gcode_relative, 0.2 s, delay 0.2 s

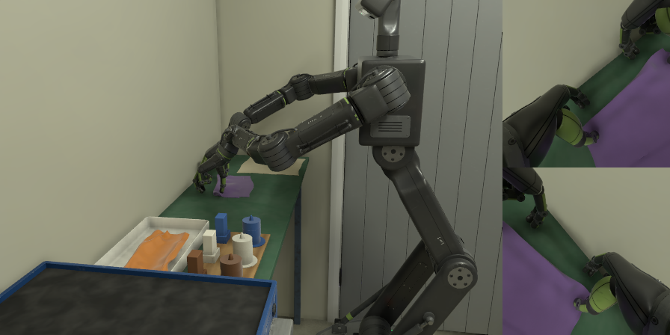R 620 -208 18, -1 0 -100, 96 30 -1, 55, tips 15 12 124, 23 82 125, 6 82 125, -10 41 66, -21 39 60. L 589 -28 19, -1 -1 -100, -100 6 1, 55, tips 15 -12 124, 24 -81 125, 6 -82 125, -10 -40 66, -21 -39 60. Base. Camera 165 1433 532, 18 -94 -28, -98 -18 -2

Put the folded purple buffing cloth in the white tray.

T1 G91 G1 X0.0 Y0.3 Z-0.9 A0.0 B0.0 C0.0 S54.5
T2 G91 G1 X-0.1 Y0.3 Z-1.8 A0.0 B0.0 C0.0 S54.7
